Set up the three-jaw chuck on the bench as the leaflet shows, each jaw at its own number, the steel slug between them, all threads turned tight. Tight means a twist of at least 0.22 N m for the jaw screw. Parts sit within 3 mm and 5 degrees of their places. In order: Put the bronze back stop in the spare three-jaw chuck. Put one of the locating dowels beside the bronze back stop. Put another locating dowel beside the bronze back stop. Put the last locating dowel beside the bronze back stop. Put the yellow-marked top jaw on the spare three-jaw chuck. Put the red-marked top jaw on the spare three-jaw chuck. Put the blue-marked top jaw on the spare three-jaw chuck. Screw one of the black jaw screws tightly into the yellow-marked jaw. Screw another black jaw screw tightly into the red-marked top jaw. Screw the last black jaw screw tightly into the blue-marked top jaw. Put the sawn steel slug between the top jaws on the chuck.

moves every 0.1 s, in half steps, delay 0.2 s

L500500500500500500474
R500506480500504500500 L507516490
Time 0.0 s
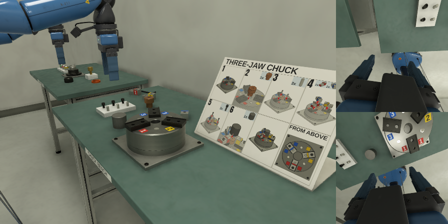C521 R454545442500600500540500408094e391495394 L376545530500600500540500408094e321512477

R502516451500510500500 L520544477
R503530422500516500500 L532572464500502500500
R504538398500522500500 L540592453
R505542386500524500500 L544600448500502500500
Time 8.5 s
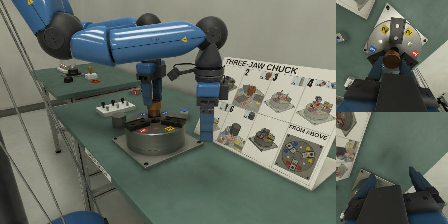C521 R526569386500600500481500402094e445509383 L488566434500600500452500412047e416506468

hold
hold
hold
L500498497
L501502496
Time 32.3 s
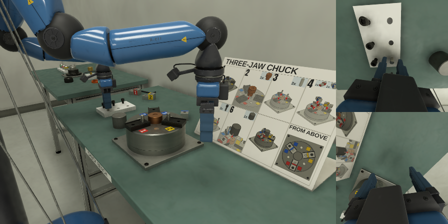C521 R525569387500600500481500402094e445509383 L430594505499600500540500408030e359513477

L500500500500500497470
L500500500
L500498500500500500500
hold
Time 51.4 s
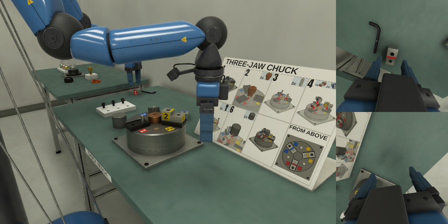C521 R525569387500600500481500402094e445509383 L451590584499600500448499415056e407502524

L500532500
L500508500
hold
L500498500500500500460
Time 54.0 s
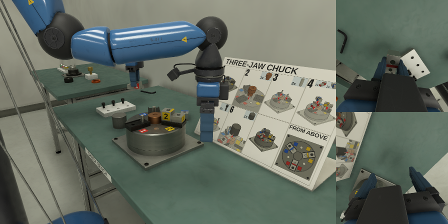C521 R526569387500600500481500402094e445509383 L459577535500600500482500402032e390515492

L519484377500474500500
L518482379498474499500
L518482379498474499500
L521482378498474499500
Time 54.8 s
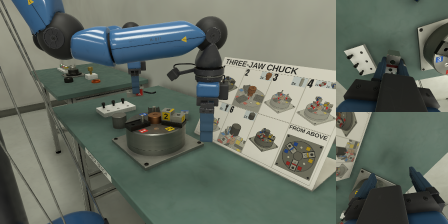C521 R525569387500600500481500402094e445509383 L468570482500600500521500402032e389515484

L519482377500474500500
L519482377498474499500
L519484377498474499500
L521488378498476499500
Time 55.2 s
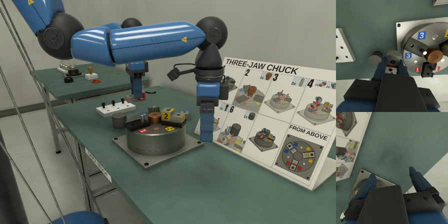C521 R526569387500600500481500402094e445509383 L472567455499600501540501408032e398514478

L519494384497476500500
L514498408497480500500
L510502437498488499500
L507502468498494499500
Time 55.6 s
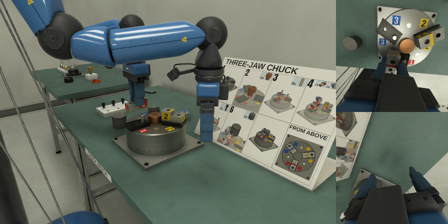C521 R526569387500600500481500402094e445509383 L476566430499600500556501417032e408509468

L501498488
hold
hold
hold
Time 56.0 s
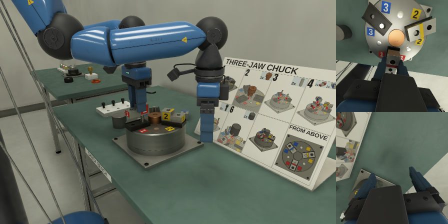C521 R526569387500600500481500402094e445509383 L477567424499600500560500420032e409508466

hold
hold
L502496501
L502496501
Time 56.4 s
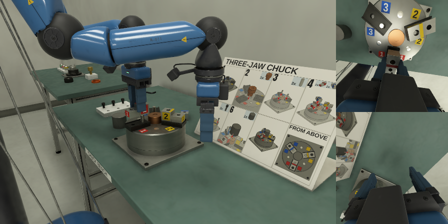C521 R526569387500600500481500402094e445509383 L477567424499600499560500420032e409508466

hold
hold
L498498499
L497498498
L497502498
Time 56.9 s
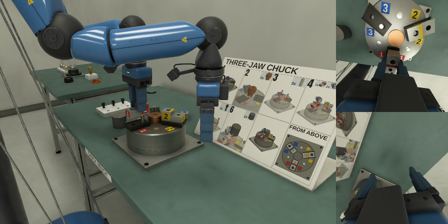C521 R526569387500600500481500402094e445509383 L478567424499600499560500420032e410508466

L498506499
L499506502
L499506502
L500508500
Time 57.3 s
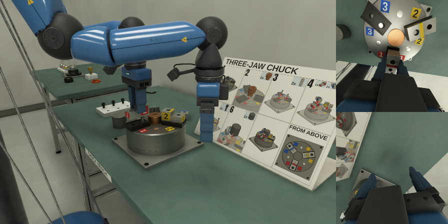C521 R526569387500600500481500402094e445509383 L477568423499600499560500420032e409508466

L498508499
L498508499
L497508500
L500508500
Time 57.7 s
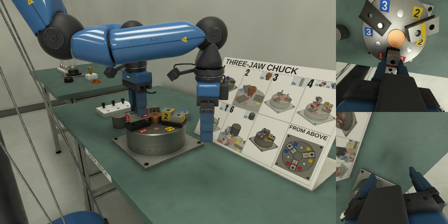C521 R526569387500600500481500402094e445509383 L477570423499600499560500420032e409508466

L500508500
L500506500
L500506500
L500504500
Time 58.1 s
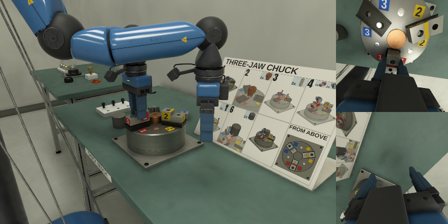C521 R526569387500600500481500402094e445509383 L477573423499600499560500420032e410508466

L497502500
hold
hold
L499502502500500500513
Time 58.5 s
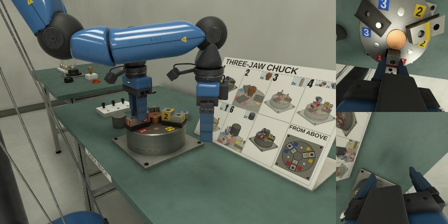C521 R525569387500600500481500402094e445509383 L477574423500600499560500420032e410508466

L499498502
hold
L500498500
hold
hold
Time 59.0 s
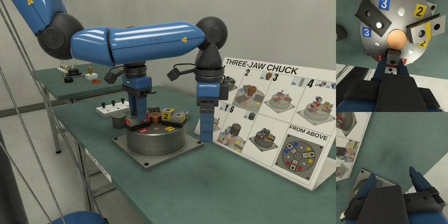C521 R525569387500600500481500402094e445509383 L477574424500600499560500420045e409508466

hold
hold
L500472500
L500450503500498500511
L505460524500496500500
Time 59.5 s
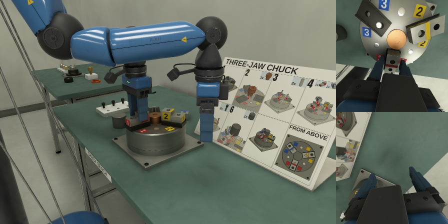C521 R526569387500600500481500402094e445509383 L477571423500600499560500420045e409508466

L510480547502492501500
L518498576502486501500
L524512598500480500500
L527520608500478500500
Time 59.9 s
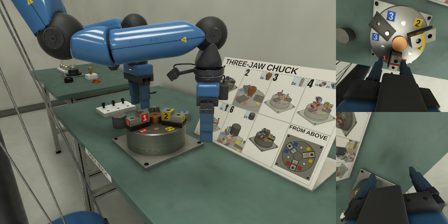C521 R525569386500600500481500402094e445509383 L480566434500600500565500424056e408509470

L527520610500478500500
L526522609500478500500
L527526608503480500500
L527528608503480500500
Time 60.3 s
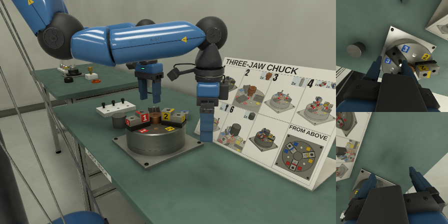C521 R526569387500600500481500402094e445509383 L486570458500600499577500436056e408511478

L527528608501478498500
L527530608501478498500
L526530609500480500500
L527528608500480500500
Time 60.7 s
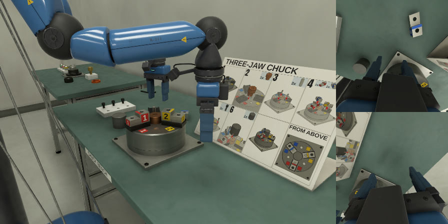C521 R525569387500600500481500402094e445509383 L491577482500600499586500450056e412509484

L526526602503480500500
L522522584503484500500
L516516562501488498500
L509508532
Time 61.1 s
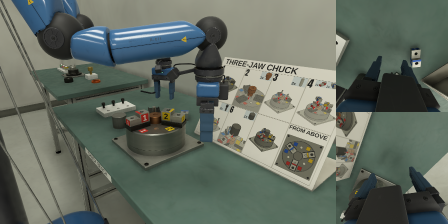C521 R525569387500600500481500402094e445509383 L497583504499600499593500463056e420505492

L501500508
hold
hold
B501499500
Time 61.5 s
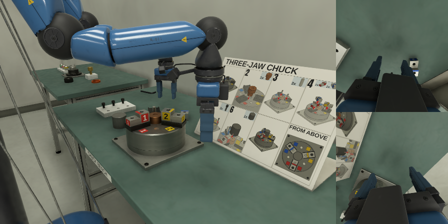C521 R525569387500600500481500402094e445509383 L498584509500600500594500465056e422504494

L500500500500498500500 B502494503
B505484510
B509471516
B513461521
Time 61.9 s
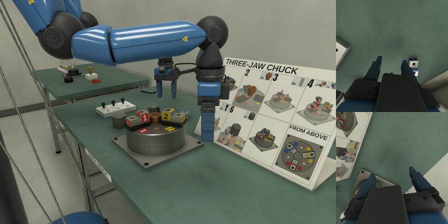C521 R527569387501600500483500402094e448509382 L498584508500600499594500467056e423504491

B516453526
B519446530
L504500498 B520442532
B520442533
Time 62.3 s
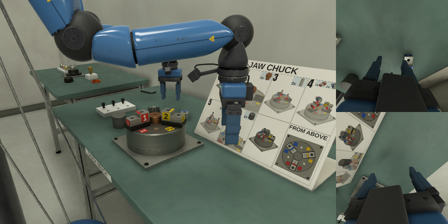C521 R544569381501600500490500400094e464509370 L505584499500600500597500475056e431504478

B520444533
B519447531
B516453526
B513461522
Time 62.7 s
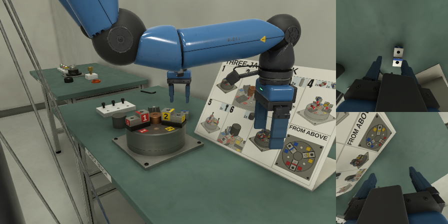C521 R564569376500600500501500400094e486509358 L514584491500600500599500485056e442504462

B509471517
B505483510
B502494504
hold
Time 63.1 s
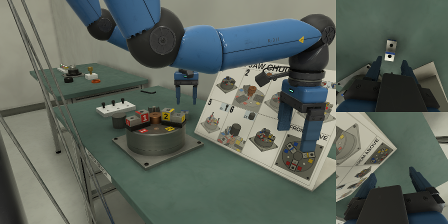C521 R576570374500600501506501400094e498509352 L519584486500600500599500490056e448504454

hold
hold
hold
hold
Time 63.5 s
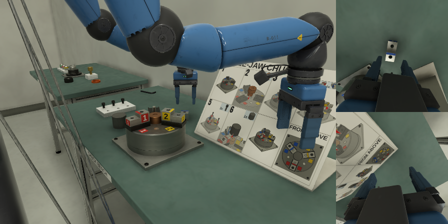C521 R574569376501600500506500400094e498509353 L517584487500600499599500490056e448504454

hold
hold
hold
hold
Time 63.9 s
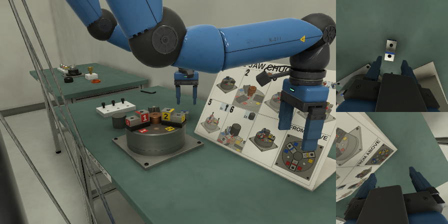C521 R575570375500600500506500400094e498509353 L518584486500600500599500490056e448504454

L496526509500498500500
L495552514500496500500
L496560509
L500554503
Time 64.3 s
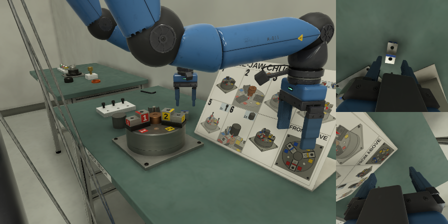C521 R575569375500600500506500400094e498509353 L517590489500600500600500491056e450503456

L500532500
hold
hold
L498500499500500500460
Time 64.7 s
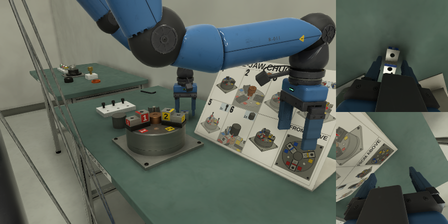C521 R575569375500600500506500400094e498509353 L517598489500600500600500492056e455499458

hold
hold
hold
hold
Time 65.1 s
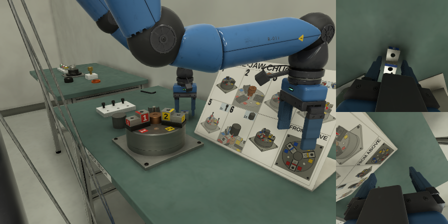C521 R575569375500600500506500400094e498509353 L517598489500600500600500492056e455499458

hold
L500498500
hold
hold
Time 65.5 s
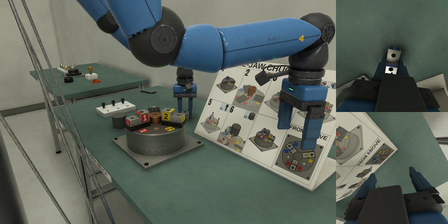C521 R575569375500600500506500400094e498509353 L517598489500600500600500492032e455499458

hold
L498468499
L496436495
L486422479500496500500
L473416462500494500500
L461422446500492500500
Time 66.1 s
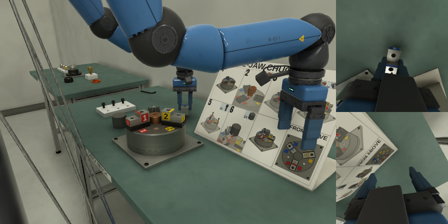C521 R575569376500600500506500400094e498509353 L516587487500600499600500493032e447505453

L447436428500490500500
L439448414500488500500
L437452410499488502500
L436458409499486502500
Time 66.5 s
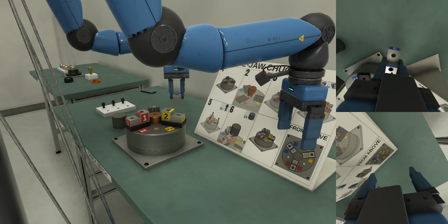C521 R575569375500600500506500400094e498509353 L505572472501600500600499500032e430513443

L436466409499486502500
L441476418499488502500
L454484435500490500500
L471492458
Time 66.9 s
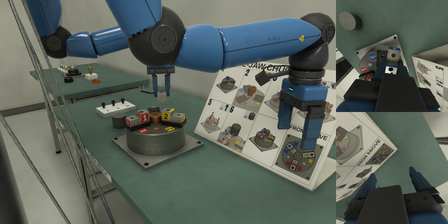C521 R575569375500600500506500400094e498509353 L491565453500600500599500510032e414516436

L488498483497498500500
hold
hold
hold
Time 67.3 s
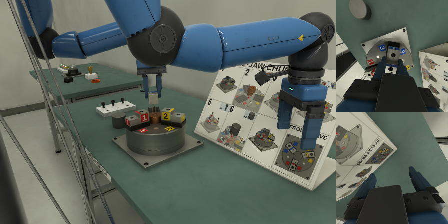C521 R575569375500600500506500400094e498509353 L487564447500600499599500513032e409516435

L500500500
L500504500
L500506500
L500508500
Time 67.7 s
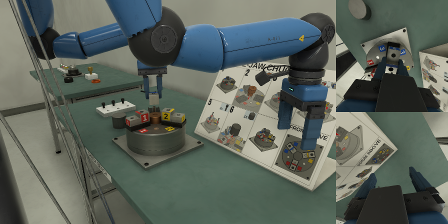C521 R575569375500600500506500400094e498509353 L488565447500600499599500513032e409516435

L500508500
L500508500500502500500
L498508499
L498508499
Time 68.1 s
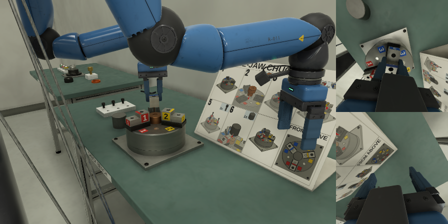C521 R575569375500600500506500400094e498509353 L488568447500600499599500512032e409516435

L498508499
L500508500
L500508500
L500506500
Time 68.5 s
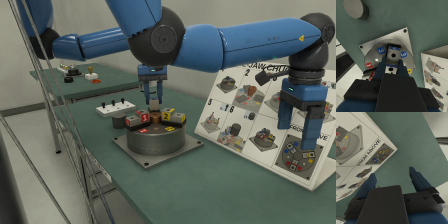C521 R575569375500600500506500400094e498509353 L488570447500600499599500512032e409516435

L500506500
L500508500
L498508499
L498508499
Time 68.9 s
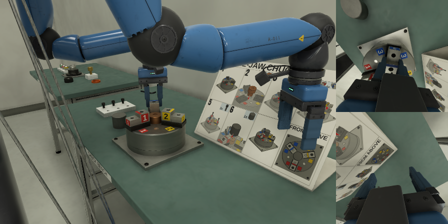C521 R575569375500600500506500400094e498509353 L488573447500600499599500512032e409516435

L498508499
hold
hold
L500500500
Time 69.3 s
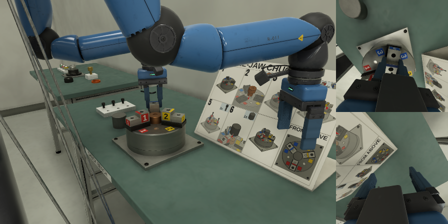C521 R575569375500600500506500400094e498509353 L488573447501600499599499512032e409516435

L500492500
L500490500
hold
hold
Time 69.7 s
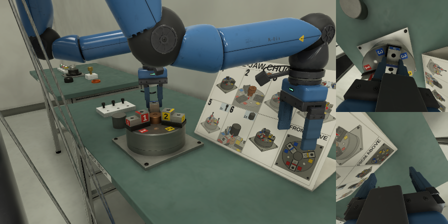C521 R575569375500600500506500400094e498509353 L488572447500600499599500512032e409516435

hold
hold
hold
hold
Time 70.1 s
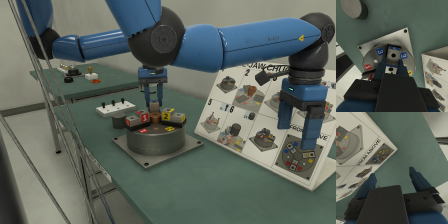C521 R575569375500600500506500400094e498509353 L488572447500600499599500512032e409516435

L498498499
L498500499
L498504499
L498506499
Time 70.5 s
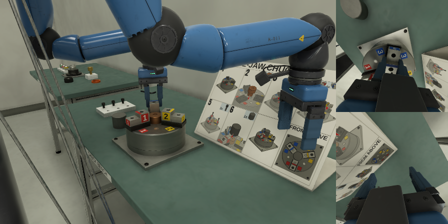C521 R575569375500600500506500400094e498509353 L488572447500600499599500512032e409516435

L498508499
hold
hold
L498506499
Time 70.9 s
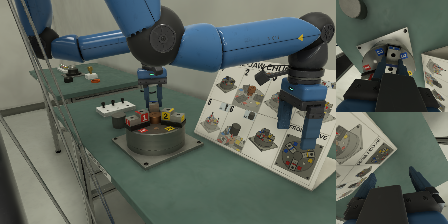C521 R575569375500600500506500400094e498509353 L488573447501600499599499512032e408516435

L498500499
L498492499
hold
L500492500
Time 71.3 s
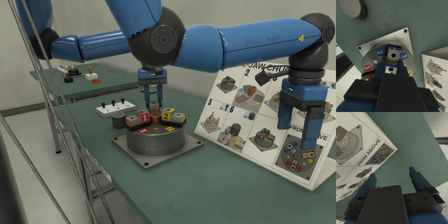C521 R575569375500600500506500400094e498509353 L487573447500600499599500512032e408516435

hold
hold
hold
hold
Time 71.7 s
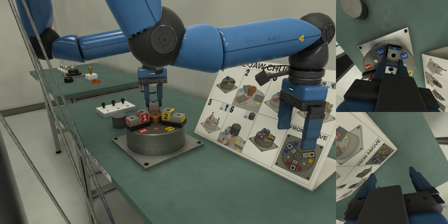C521 R575569375500600500506500400094e498509353 L487572447500600499599500512032e409516435

L500498500498498499500
L498502499
L497506500500500500500
L498508499
L500504500
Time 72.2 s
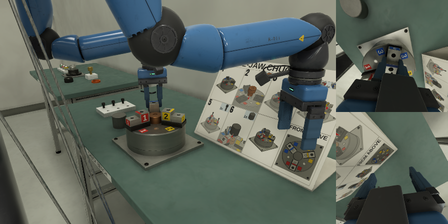C521 R575569375500600500506500400094e498509353 L487573447500600498599500512032e408516435

hold
hold
L500498500498500499513
hold
hold
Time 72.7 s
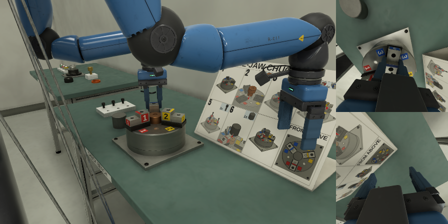C521 R575569375500600500506500400094e498509353 L487574447500600499599500512032e408516435

hold
hold
hold
hold
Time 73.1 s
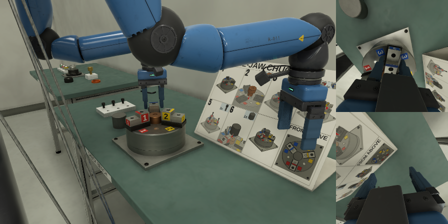C521 R575569375500600500506500400094e498509353 L487573447501600498599500512045e408516435

hold
L500472500
L496448505500502500489
L486460525502504501500
L474486548502508501500
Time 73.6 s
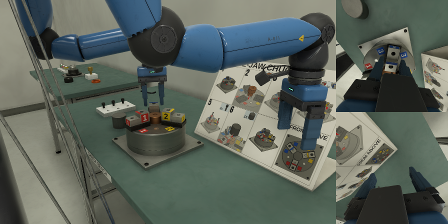C521 R575569375500600500506500400094e498509353 L487568448501600498599499512045e408516435

L459508574500512500500
L449520594500516500500
L443526602502518501500
L443526607502518501500
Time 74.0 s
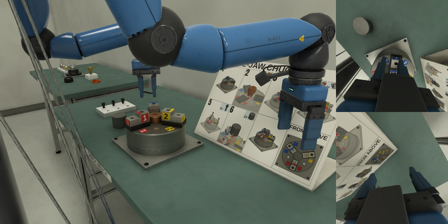C521 R575569375500600500506500400094e498509353 L479568463501600498600499503034e405516433

L443526607502518501500
L444526605503518500500
L445526606503518500500
L443528607503518502500
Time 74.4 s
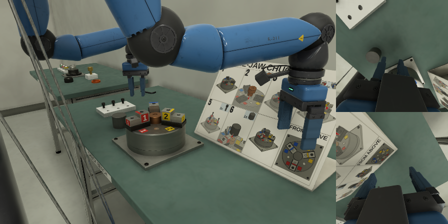C521 R575569375500600500506500400094e498509353 L466574487501600498599499489034e407516434

L443528607503518502500
L443526607503518500500
L444524608503518500500
L446524602502518501500
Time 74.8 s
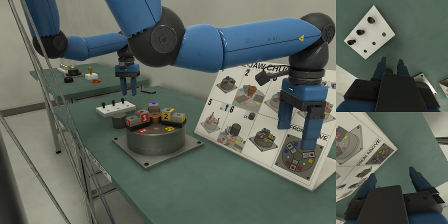C521 R575569375500600500506500400094e498509353 L453580510501600499597499476034e413515442

L455520586502514501500
L468514563503510502500
L482506534503506502500
hold
